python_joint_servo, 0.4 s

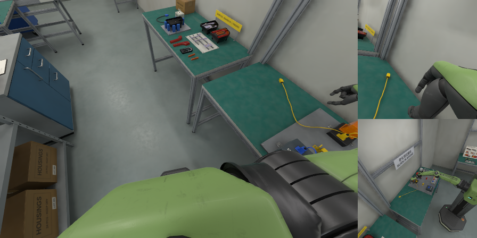R joints -33 86 33 35 113, 346 -816 139, 39 -4 -92, 75 -56 34, 18, tips 15 24 124, 15 71 125, 7 43 74, -10 40 66. Torso joints 667. Base. Camera 115 -12 595, 48 -9 -87, -18 -98 0
arm.servo_j([-0.577, 1.505, 0.582, 0.606, 1.975])
arm.gripper.move(0.018)
arm.move_thumb(0.015, 0.024, 0.124)
arm.move_index(0.015, 0.071, 0.125)
arm.move_middle(0.007, 0.043, 0.074)
arm.move_ring(-0.010, 0.040, 0.066)
torso.move(0.667)
base.move(0.000, 0.000, 0.000)

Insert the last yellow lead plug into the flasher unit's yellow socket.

arm.servo_j([-0.577, 1.504, 0.581, 0.605, 1.975])
arm.move_middle(0.007, 0.044, 0.073)
base.move(0.049, -0.001, -0.062)
